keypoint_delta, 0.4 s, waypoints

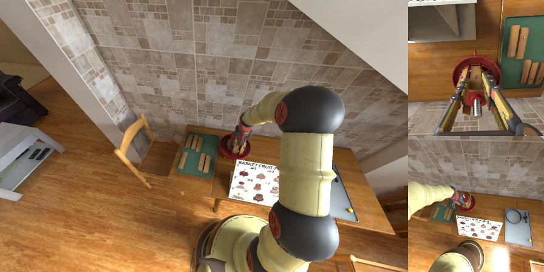R 229 774 540, 3 99 17, -98 0 20, 34. Base. Camera 1749, 0 79 61, 100 0 0

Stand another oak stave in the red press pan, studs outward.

R500506500491501501510501498 B501501500
